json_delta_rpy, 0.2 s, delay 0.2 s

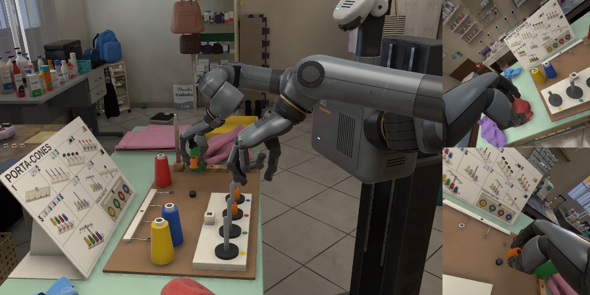R 484 -190 139, 1 -2 -100, 78 -63 2, 17, tips 17 30 123, 25 62 125, 6 64 124, -13 42 57. L 461 219 271, 0 1 -100, -97 25 0, 34, tips 17 -21 124, 26 -72 124, 6 -73 125, -13 -40 66. Camera 749 888 623, -29 -88 -37, -95 32 -3

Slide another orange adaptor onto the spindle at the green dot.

{"right": {"position": {"x": -4.4, "y": 41.0, "z": 6.9}, "rotation": {"roll": -0.2, "pitch": -0.1, "yaw": 7.9}, "grip": 0.02}}
